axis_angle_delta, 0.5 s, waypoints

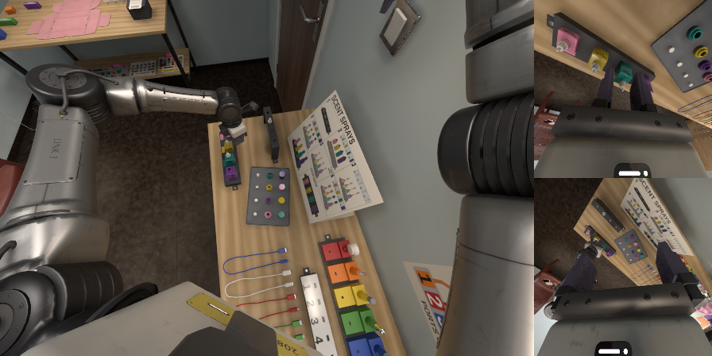R 640 44 591, 22 10 -97, 0 -100 -10, 94. L 528 291 158, 0 0 -100, -55 -84 0, 28. Base. Head 24 69. Camera 211 23 750, 33 15 -93, 40 -91 0

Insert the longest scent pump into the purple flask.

right position: 0.0 0.0 0.0
left position: 14.7 -6.5 1.5; rotation: 0.24 -0.94 0.25 0.1
base: 0.0 0.0 0.0
